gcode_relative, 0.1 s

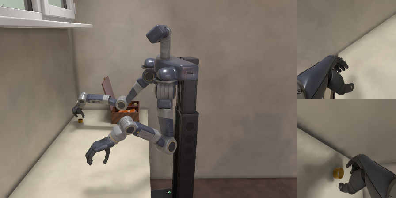R 618 -487 856, -24 -35 -91, 82 -57 0, 35, tips 15 13 125, 15 82 126, 6 43 74, -10 40 66, -22 39 60. L 448 338 932, 18 -1 -98, -98 3 -18, 49, tips 15 -15 125, 21 -79 125, 4 -79 125, -13 -80 121, -28 -82 109. Base. Camera 386 1338 1542, -18 -94 -29, -98 18 0

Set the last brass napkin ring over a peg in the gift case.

T1 G91 G1 X1.6 Y-2.1 Z-3.8 A0.0 B0.0 C0.0 S36.4
T2 G91 G1 X0.0 Y0.0 Z0.0 A0.0 B0.0 C0.0 S49.3
